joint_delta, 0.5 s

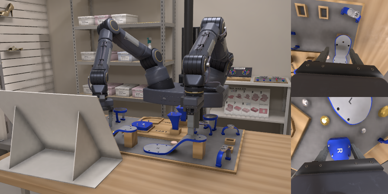R joints 12 53 8 83 -37 47 -26, 544 -255 813, 0 0 -100, 70 -71 0, 73. L joints -9 64 -20 51 -2 66 91, 649 202 888, 0 0 -100, 100 0 0, 67. Torso joints 531. Base. Camera 1524 409 1199, -89 -40 -22, -40 91 -2

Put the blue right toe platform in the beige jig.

R491460525546484514500497 L500500500501500500500500 B500500500
